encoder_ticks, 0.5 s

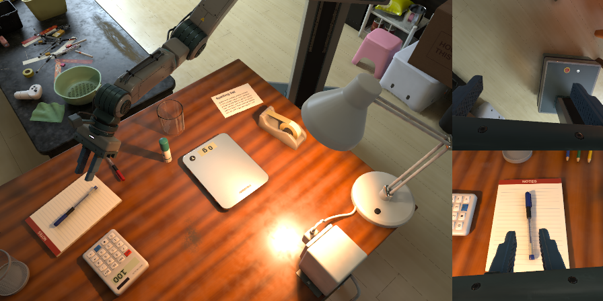R joints 42 35 56 18 -56 12, 780 -675 859, 65 -35 -68, -49 -87 -1, 28. L joints -14 145 121 136 -52 22, 450 378 1079, 0 0 -100, 0 -100 0, 110. Torso joints 674. Camera 1207 -254 1641, -57 -7 -82, -12 99 0
2529,2448,2687,2248,1410,2181,28,1894,3702,3422,3592,1453,2294,110,674

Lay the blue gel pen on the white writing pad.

2515,2468,2764,2260,1347,2201,28,1893,3703,3422,3593,1454,2293,110,674
